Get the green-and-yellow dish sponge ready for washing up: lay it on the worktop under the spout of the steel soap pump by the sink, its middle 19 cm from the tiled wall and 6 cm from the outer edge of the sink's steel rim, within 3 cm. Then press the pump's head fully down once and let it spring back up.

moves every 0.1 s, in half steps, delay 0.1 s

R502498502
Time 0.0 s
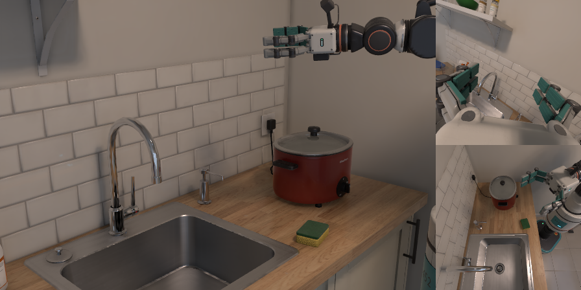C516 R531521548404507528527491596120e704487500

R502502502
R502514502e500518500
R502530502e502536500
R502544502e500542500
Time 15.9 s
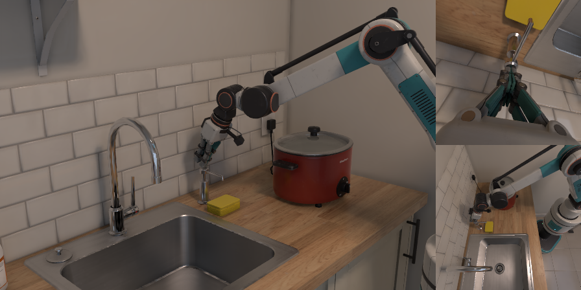C516 R486617628462587530438500422011e604519548

R539434466500500500540
R555446450500500500540
R562462441500500498540
R564474439498500498540
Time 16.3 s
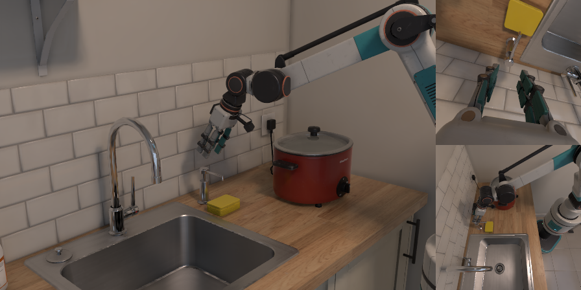C516 R498606617462588530438500422085e615510539

R560482443498500498540
R553484450498500498530
R537486466
R522492480500500498500
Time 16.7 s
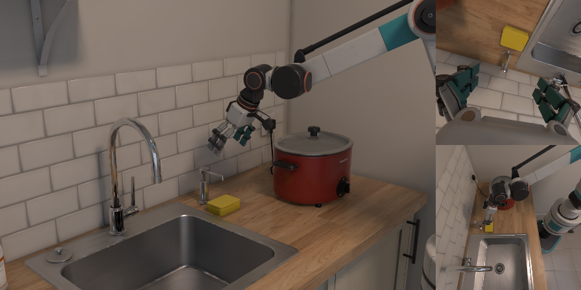C516 R508604608463588529438500422120e626504532

R511496491
hold
hold
hold
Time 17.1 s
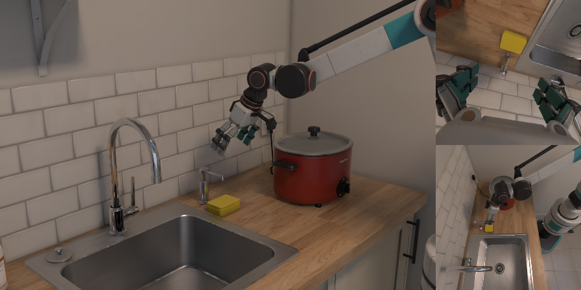C516 R508604607464588529438500422120e626503531

hold
hold
hold
hold
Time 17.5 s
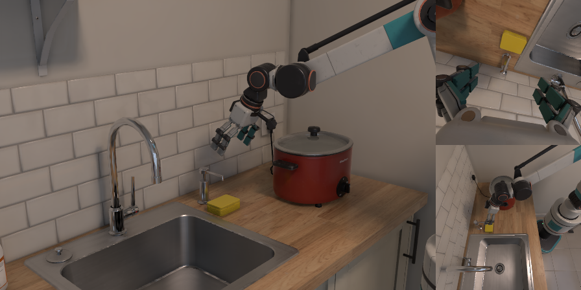C516 R508604607464588529438500422120e626503531

hold
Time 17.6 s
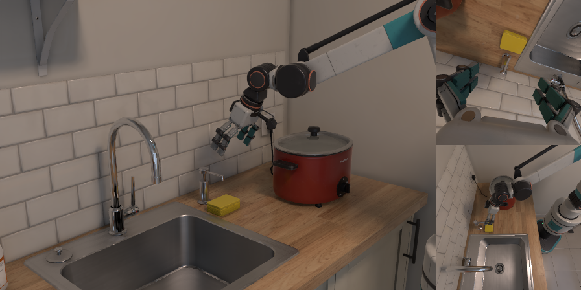C516 R508604607464588529438500422120e626503531

hold
hold
hold
hold
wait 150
done
